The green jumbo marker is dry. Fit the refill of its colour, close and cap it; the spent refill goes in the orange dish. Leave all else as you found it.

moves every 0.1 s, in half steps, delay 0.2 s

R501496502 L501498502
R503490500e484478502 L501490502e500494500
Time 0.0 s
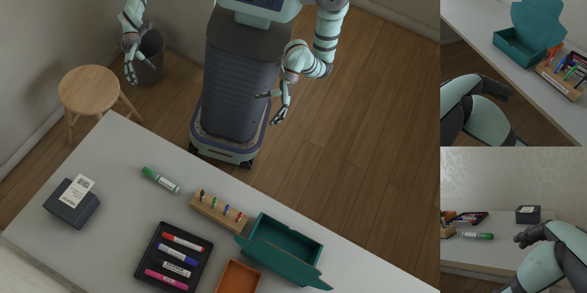C562 R455765457559561447443485419081t513490603i518589604m503590605e454745571 L558750415424560474448469580080t513510603i518411604m503411605e620768479

R503474500e462444506 L504474502e501478502
R501458502498500501500e452418506 L502458503498500501500e504460502
R502452503e457416502 L502452503e504454502
R502456503e467424499 L503458500e502454503
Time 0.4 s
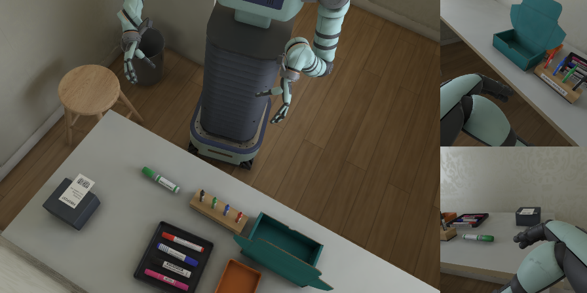C562 R455763456559560447443485419081t513490603i518589604m503590605e450739572 L558747415424560474448469580080t513510603i518411604m503411605e620766479

R501468502e475438496 L503470500e508458504
R503486500502500499500e479458495 L503486500502500499500e508476504
Re488482497
hold
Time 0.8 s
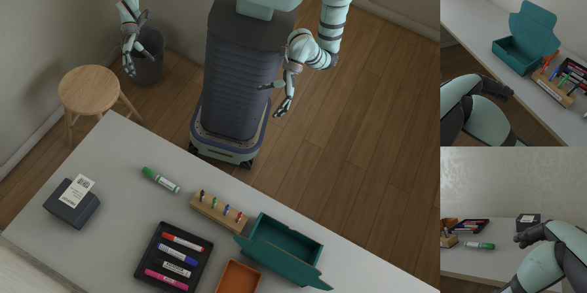C562 R455754457559560446443484420081t513490603i518589604m503590605e442723572 L558738415424560474448469580080t513510603i518411604m503411605e621756480

R500496500 L500496500
hold
hold
B506500497
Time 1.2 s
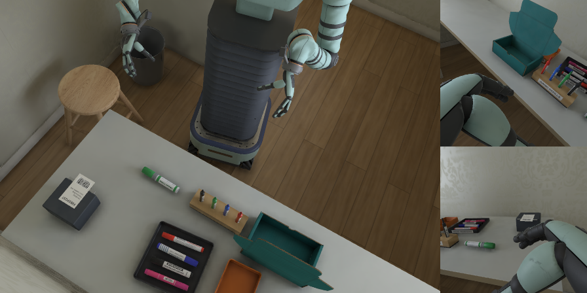C562 R455754457559560447443485419081t513490603i518589604m503590605e441720571 L558738415424560474448469580080t513510603i518411604m503411605e621756480

B517500491
B529500484
B540500478
B550499474
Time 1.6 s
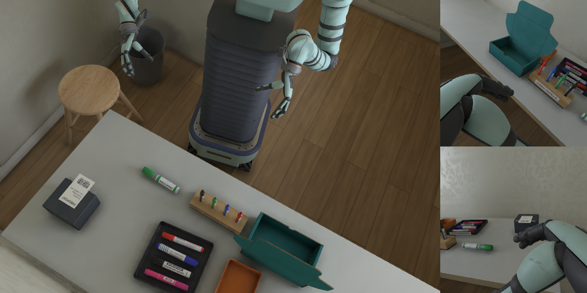C562 R453753456558560445441484421081t513490603i518589604m503590605e440720570 L555737412424560475450469581080t513510603i518411604m503411605e619756476

B557499470
B561499468
B562499467
B560498467
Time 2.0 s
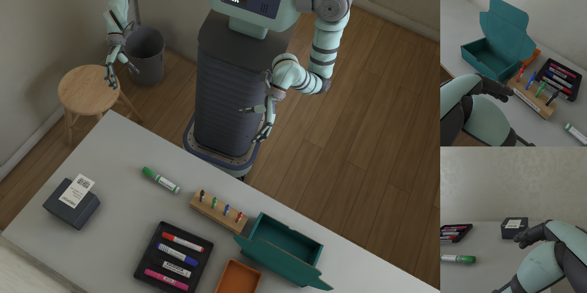C562 R440754441553560441435485426081t513490603i518589604m503590605e438720558 L538738389422560482456469584080t513510603i518411604m503411605e609756451

B556498470
B549499474
B540500479
B529500484
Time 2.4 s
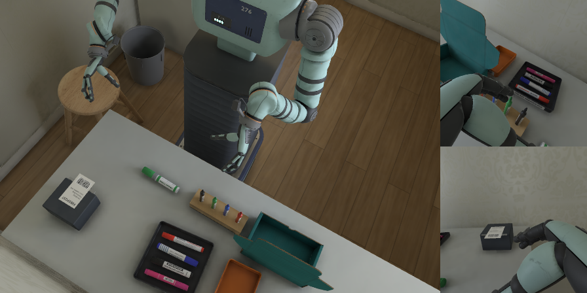C562 R426754429548560437429485432081t513490603i518589604m503590605e434720545 L519739368421560489464469588080t513510603i518411604m503411605e593756421

B517500491
hold
hold
hold
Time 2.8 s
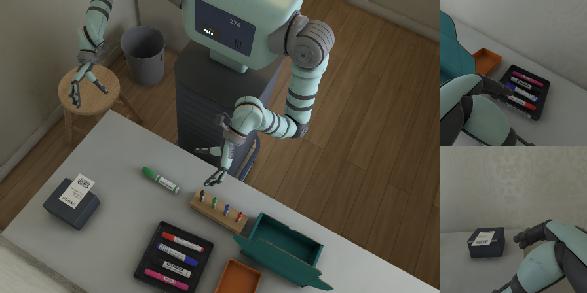C562 R417754422545560434425485435081t513490603i518589604m503590605e431720538 L507739357421560493468469590080t513510603i518411604m503411605e584756406

hold
hold
hold
hold
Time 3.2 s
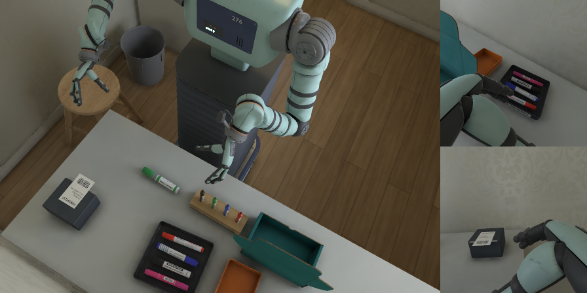C562 R418754424545560434425485435081t513490603i518589604m503590605e431720538 L508738359420560493468469590080t513510603i518411604m503411605e584756406

hold
hold
R523490488498488507500t500504501i500496501m500496500 L489510506494512489500t500496501i500504501m500504500
R545486474493476515500t500510501i500490501m500490500 L470526507491526477500t500490501i500510501m500510500
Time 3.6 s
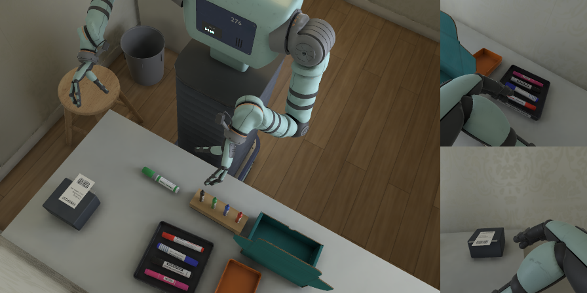C562 R417754423545560434425485435081t513490603i518589604m503590605e431720538 L507738358420560493468469590080t513510603i518411604m503411605e584756406

R561482462493468520500t500511501i500488501m500488500 L459536508486534468500t500489501i500512501m500512500
R571478455492462523500t500512500i500488500m500488500 L453542510483540463500t500487500i500512500m500512500
R577476453492460526500t500506501i500498500m500498500 L450544512481544461500t500496500i500499500m500501500e487476442
R578474455490458527500t501522499i500487500m500493500 L448546514481544461500t500487500i500508500m500505500e477474442
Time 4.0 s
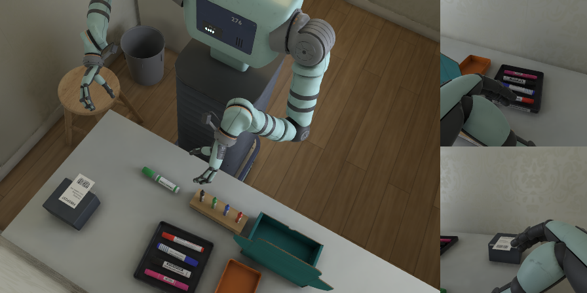C562 R426752418549563439438476425070t513498605i518580606m503581605e425718534 L502744360430572501480479596069t513502605i518421606m503419605e583754401

R577474453489456526500t500503500i500498500m500497500 L448546514481544461500t500497500i500502500m500502500e468474449
R575474450491456524500t501517498i500489499m500493499 L447544516484544462500t500497500m500505500e458474454
R561472445492456526500t500493500i500503500m500499500 L447544516484544462500t500497500i500500499m500501500
R542470442490456527500i500504500e431426387 L447544516483544463500t501479497i500512499m500507499
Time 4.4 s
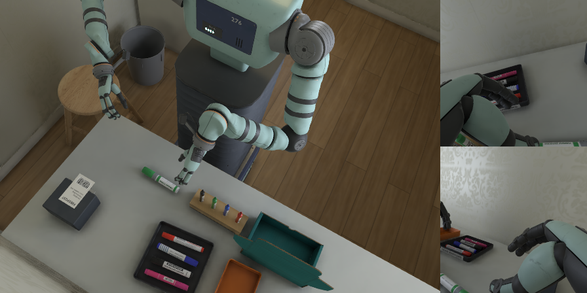C562 R445747406553569452475459412046t513513605i518569606m503573605e414715521 L489757363460591508513497599052t513491605i518428606m504426605e578749389

R517472445492464526500t499490500e462462411 L456540515485538466500t500501500i500501500m500502500
R502472449494468522500e493518440 L465534513487532472500i500499500
R498470450493466518500 L472534513488528477500
R483466440491464522500 L480544510494518485500
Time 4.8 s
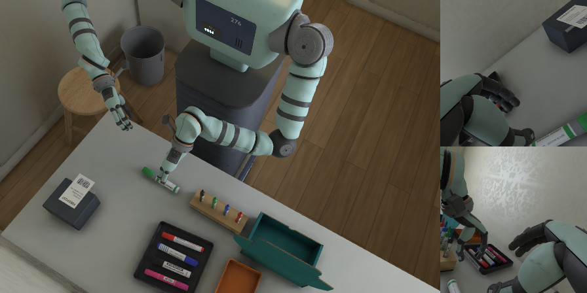C562 R451743394551577463510452413052t513508605i518572606m503572605e402706500 L479768366489599504541500591040t513484604i518432605m504430605e567743381

R471466434492464523500 L489554506497508492500
R474470445493470518500 L496554501
R483478460495480514500 L500546500
R494486482496490508500 L502524503e502496496
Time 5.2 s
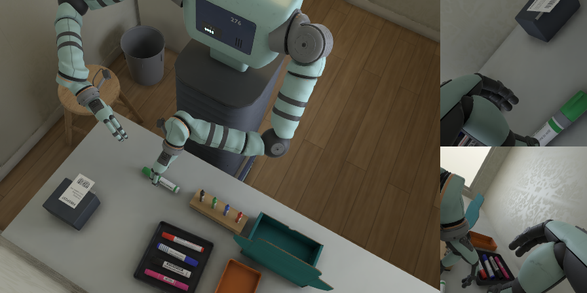C562 R446736381548583472540451423053t512506605i518573606m503572605e403713484 L475779367501600500552500586050t513492605i518429605m504429605e562741380

Le501494494
R502496503
hold
hold
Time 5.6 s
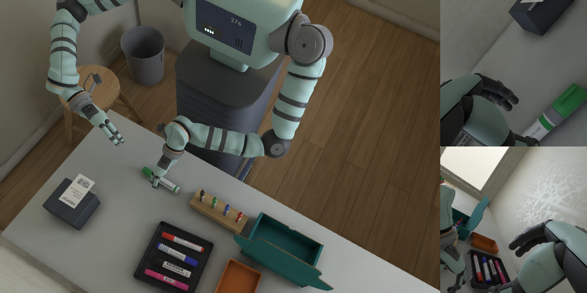C562 R444735378546585473547451427054t512506605i518573606m503572605e404713477 L475784367500600500552500586050t513492605i518429605m504429605e562741380

hold
L504496499
R506496501 L504494499
hold
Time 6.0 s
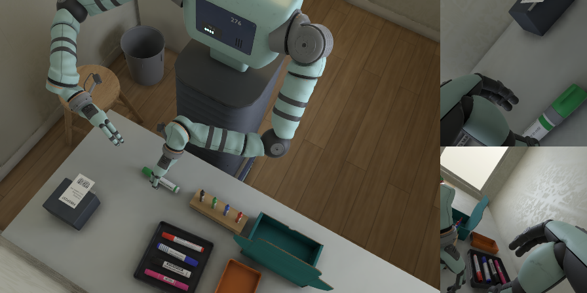C562 R444735378546585473547451427054t512506605i518573606m503572605e404713477 L475784367500600500552500586050t513492605i518429605m504429605e562741380

hold
hold
L504514502t500497500i500504500m500503500
R503496500 L505530504t500496500i500505500m500505500
L504530502t500496500i500505500m500505500
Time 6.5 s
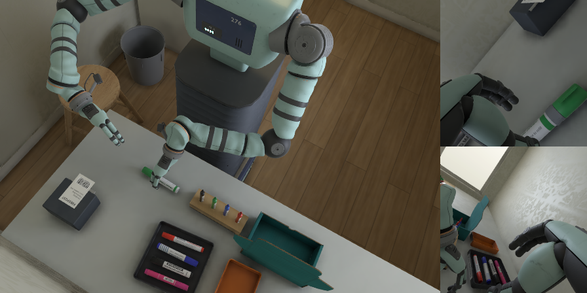C562 R445735378546584473547451427054t512506605i518573606m503572605e404713477 L475783367500600500552500586050t513492605i518429605m504429605e562741380

L504526502t500496500i500505500m500505500
L501524502t500500499i500501500m500501500
L501522502500502500500t500488498i500508499m500504499
L503512500t500499500i500501500m500501500
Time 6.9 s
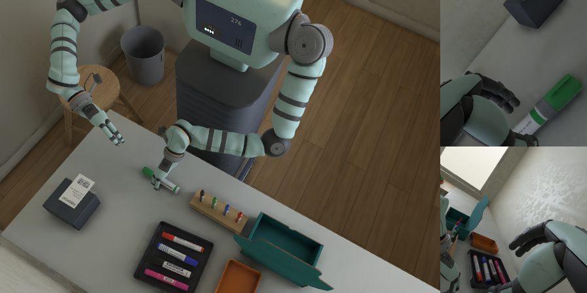C562 R445734378546585473547451427054t512506605i518573606m503572605e404713477 L476790367500600500552500586041t513488605i518435605m504434605e563742381

Lt500491499i500506499m500504499
Lt500503501i500497501m500500501
Lm500499500
hold
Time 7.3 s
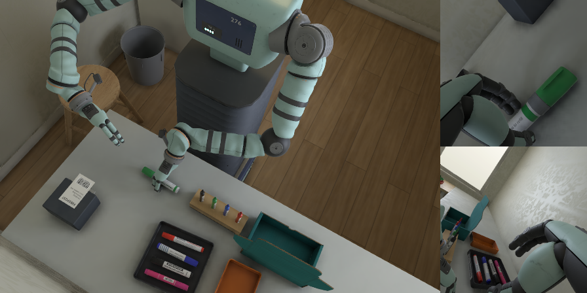C562 R444734378546585473547451427054t512506605i518573606m503572605e404713477 L475794367500600500552500585033t513483604i518439605m504437605e563742381

Li500499500
L501498502500498500500t500494500i500506500m500505500
L500500503t500494500m500505500
L498500501501498502500i500506500
L500498500501500502500t500495500i500507500m500505500
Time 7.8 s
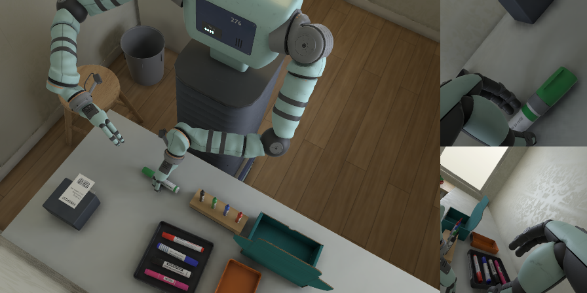C562 R445734378546585473547451427054t512506605i518573606m503572605e404713477 L475794367500600500552500586034t513484605i518437606m504437605e562742382

Lt500495500i500507500m500505500
Lt500495500i500507500
Lt500500499i500502499m500505500
Lm500505500
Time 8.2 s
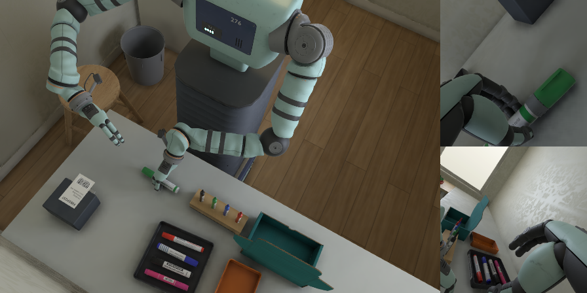C562 R445734378546584473547451427054t512506605i518573606m503572605e404713477 L475794368500600501552500586020t513478605i518445606m504444605e562742382

Lt500496499i500505499m499500500
Lt501488498i500508498m500500499
R510500497 L504484502t501482496i499512497m500502499
R523504491 L505460504t502479494i499514495m501505498
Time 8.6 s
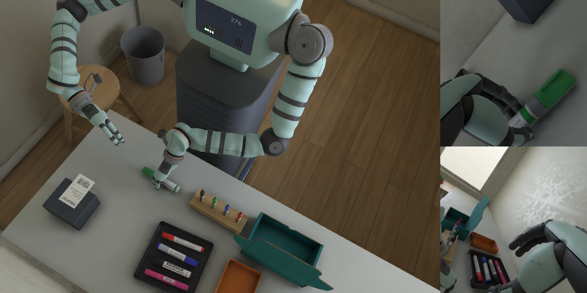C562 R445734378546584473547451427054t512506605i518573606m503572605e404713477 L475794368500600501552500586019t513479604i518447606m503447606e562742382

R537510483 L511446512506500511500i499515495e524498489
R548514477 L522442526517500530500m500506497e559502489
R553516474 L530442530526500545500e581504492
R553516474 L528444524530498550500e588502497
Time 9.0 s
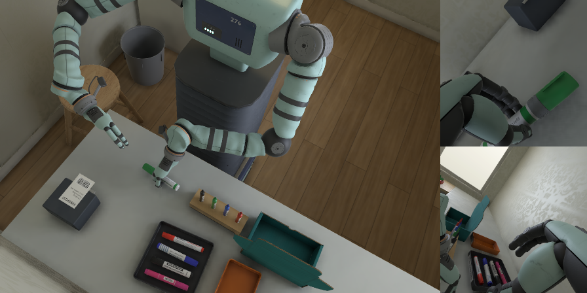C562 R449736375546584473547451427054t512506605i518573606m503572605e405714474 L476787369497600502552500586016t512476605i518447606m504446605e565742381

R546514478 L516448505531498552500e576494496
R534508485 L499452478531500552500
R520504490 L486456458531500552500
R508500497 L478458444531498552500
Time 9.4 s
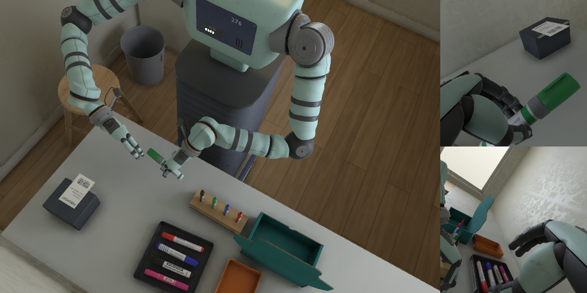C562 R459740370546585473547451427054t512506605i518573606m503572605e408717467 L479775374462590522551500586016t512476605i519448606m503446605e583743380

L481460447527498547500
L490464463520498537500
L496472481512498523500
L500486493506498511500
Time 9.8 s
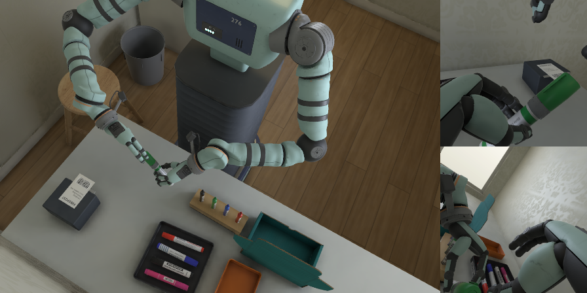C562 R462741368546585473547451427054t512506605i518573606m503572605e409717465 L475766364433563539550500586016t512476605i518448606m503446605e589739376

hold
hold
hold
hold
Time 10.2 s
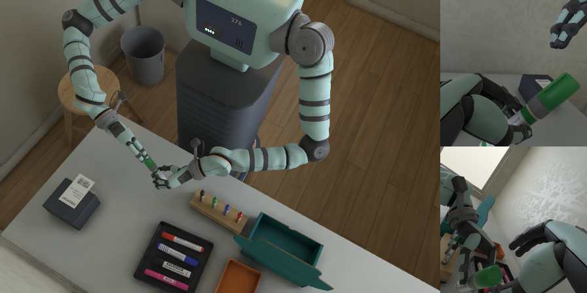C562 R462741368546585473547451427054t512506605i518573606m503572605e409717465 L474762361426553542549500587016t512476605i518448606m503446605e591738376

hold
R500496503 L502496503
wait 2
R502498503 L501498502
Lt504481493
R507508502496502498500t500505500i500496500m500495500
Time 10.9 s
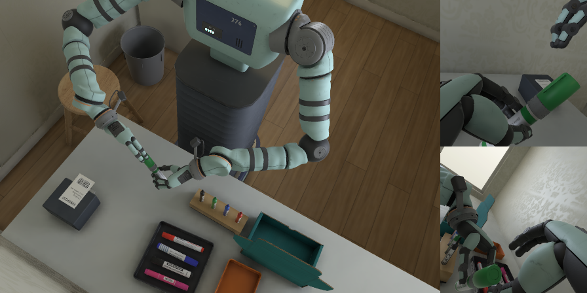C562 R462741368546585473547451427054t512506605i518573606m503572605e408717466 L474762361426553542549500587016t512476605i518448606m503446605e591738376

R515526504488506494500
R523538501486506495500t500505500i500496500m500495500
R526540491t500504500i500496500m500497500
R525540484497500500500t500504500i500498500
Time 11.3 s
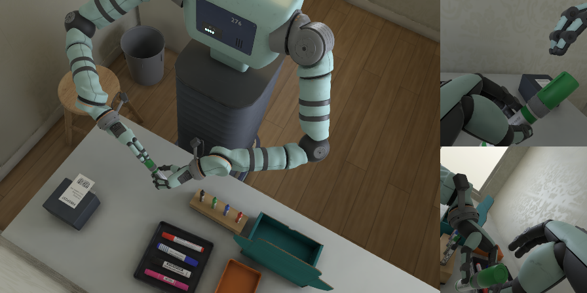C562 R462743368547583471546449427050t513508605i518571606m503570605e410722468 L474762361426553542549500587016t513476604i519448606m503446605e591738376

R525538484t500501500i500498500
R519526489t500504500i500497500m500498500
Rt500499500i500499500m500499500
hold
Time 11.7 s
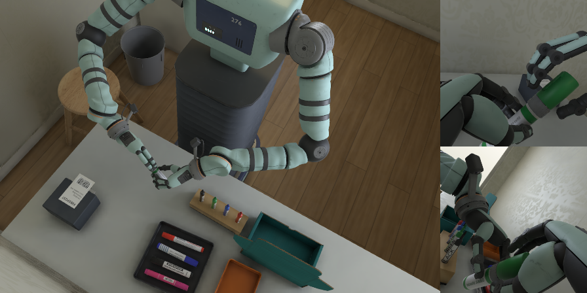C562 R468753365548581466543444429041t513513605i518567606m504566605e417729466 L474762361426553542549500587016t514476604i519448606m503446605e591738376

Rt500499500
hold
R500498500503498500500t500505500i500494500m500495500
R499500496507496500500 Lt502482494i498516494
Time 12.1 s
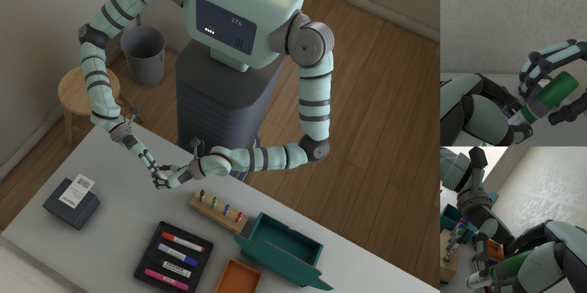C562 R469755365548581466543444429040t513513605i518566606m504565605e418730465 L474762361426553542549500587016t514476604i519448606m503446605e591738376

R499500496507496500500t500505500i500494500m500495500
Rt500505500i500494500m500495500
Rt500504500i500494500m500495500
Rt500504500i500493500m500495500
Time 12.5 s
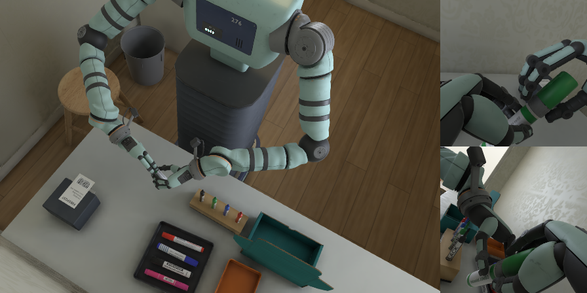C562 R469755364549582469545446428032t513517605i518561606m504561605e417729463 L474762361426553542549500587016t514476604i518448606m503446605e591738376

Rt500505500i500493500m500495500
Rt500503500i500493500m500495500
Rt500500499i500499500m500495500
Rt500505498i500495498m500499499
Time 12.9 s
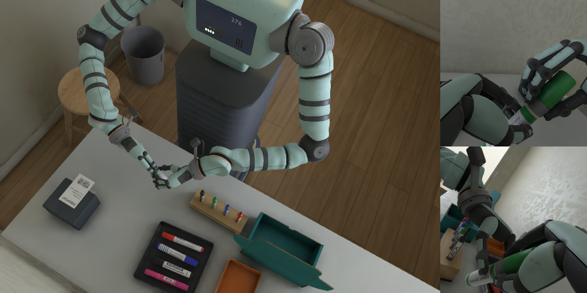C562 R469755364549582470545447428021t513521605i518554606m504555605e417729463 L474762361426553542549500587016t514476604i517447606m503447604e591738376

Rt501513497i499492497m500498499 Lt501482494
Rt502519495i499488496m500497498
Rm500496498
Rm500495498
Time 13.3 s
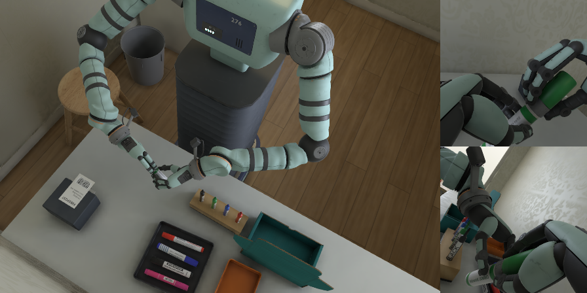C562 R469755364549582470545447428019t513521604i518552606m504553605e417729463 L474762361426553542549500587016t514476604i517447606m503447604e591738376

Ri499487496
Rt501517495
Rt501518495i500487495
Ri500487495 L501496502500502500500t502472489i500522490m501507497
